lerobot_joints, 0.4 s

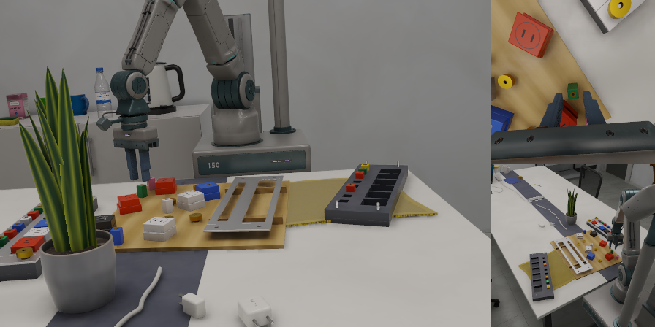R joints 25 25 -10 122 7 33 -7, 413 -228 64, 0 0 -100, -54 -84 0, 31. Torso joints 430. Base. Camera 1643 87 355, -97 -4 -22, -3 100 -7
{"j1.pos": 24.7, "j2.pos": 25.3, "j3.pos": -9.6, "j4.pos": 121.5, "j5.pos": 7.5, "j6.pos": 33.5, "j7.pos": -6.8, "grip.pos": 28, "t1.pos": 430.0, "forward.pos": 0.0, "left.pos": 0.0, "turn_left.pos": 0.0}

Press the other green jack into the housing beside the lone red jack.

{"j1.pos": 25.2, "j2.pos": 27.0, "j3.pos": -9.0, "j4.pos": 121.8, "j5.pos": 7.9, "j6.pos": 31.6, "j7.pos": -7.6, "grip.pos": 28, "t1.pos": 429.9, "forward.pos": -0.2, "left.pos": 0.0, "turn_left.pos": 0.0}
